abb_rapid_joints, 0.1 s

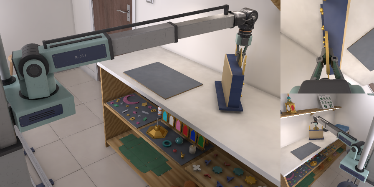R joints 16 96 283 284 0 -96 119, 1031 -290 238, 0 -1 -100, -70 71 0, 6. Torso joints 692. Base. Camera -218 -1088 801, 52 70 -49, 81 -59 1
MoveAbsJ [16.4,95.9,283.4,283.6,-0.4,-96.0,119.1], vmax, fine, tool0;
g_MoveTo 5.8;
Set_torso [692.2];
Set_base [0.0,0.0,0.0];

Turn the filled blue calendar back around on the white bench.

MoveAbsJ [16.6,95.6,283.6,283.7,0.1,-96.3,119.7], vmax, fine, tool0;
g_MoveTo 0.0;
Set_base [0.0,0.2,0.0];
